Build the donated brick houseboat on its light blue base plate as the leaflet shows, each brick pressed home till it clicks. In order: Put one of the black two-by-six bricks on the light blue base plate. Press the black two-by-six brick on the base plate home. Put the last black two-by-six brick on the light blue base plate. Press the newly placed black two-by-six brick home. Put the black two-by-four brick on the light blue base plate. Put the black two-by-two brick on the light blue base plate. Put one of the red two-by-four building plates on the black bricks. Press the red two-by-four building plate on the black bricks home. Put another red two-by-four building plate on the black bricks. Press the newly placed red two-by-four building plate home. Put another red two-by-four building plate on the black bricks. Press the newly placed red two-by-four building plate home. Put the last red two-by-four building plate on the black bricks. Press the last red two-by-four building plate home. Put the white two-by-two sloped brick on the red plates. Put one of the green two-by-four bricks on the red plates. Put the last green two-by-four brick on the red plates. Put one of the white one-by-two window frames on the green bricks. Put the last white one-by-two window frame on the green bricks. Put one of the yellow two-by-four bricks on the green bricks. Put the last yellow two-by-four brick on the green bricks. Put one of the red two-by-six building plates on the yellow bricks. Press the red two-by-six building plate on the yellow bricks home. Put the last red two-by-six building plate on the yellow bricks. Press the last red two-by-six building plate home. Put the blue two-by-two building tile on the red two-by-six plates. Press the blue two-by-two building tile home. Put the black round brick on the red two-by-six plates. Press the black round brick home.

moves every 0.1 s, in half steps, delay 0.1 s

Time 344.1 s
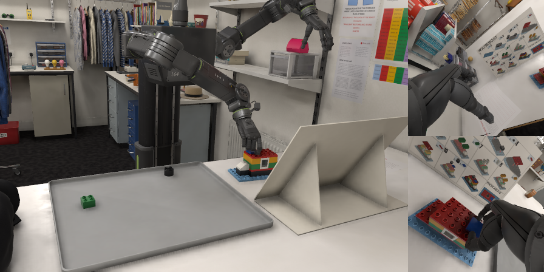C517 R545600526508599507536504407017t515519591i515559591m505538553r491536547l482536543e470520522 L601514579500600500441500581081t513510603i518411604m503411605r489410602l476412586e581477673

Rt500497500i500502500
Rt500496500i500505500
hold
Ri500505500
hold
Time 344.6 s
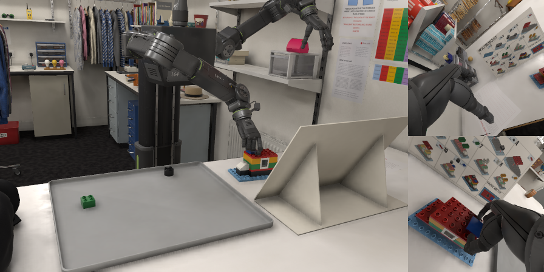C517 R545600527508599507536504407024t515514591i515563591m505538553r491536547l482536543e470520522 L601514579500600500441500581081t513510603i518411604m503411605r489410602l476412586e581477673

Ri500502501
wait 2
R496492501
R498484501
R498480501493500509500e516482509
R498480501487500516500t499503500i499497500m500499509r500498508l501497508e530478516
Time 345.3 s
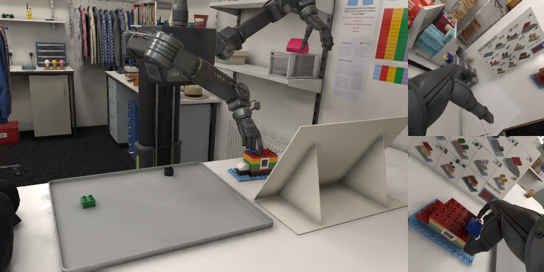C517 R545598526508599507536503407026t515513591i515566592m505538553r491536547l482536543e470519522 L601514579500600500441500581081t513510603i518411604m503411605r489410602l476412586e581477673

R496488501487500516500t499505500i499495500e530484516
Ri499495500
R496498500i500495500
Ri500495500m500500501
R496498500500502500500t500501500i501495500
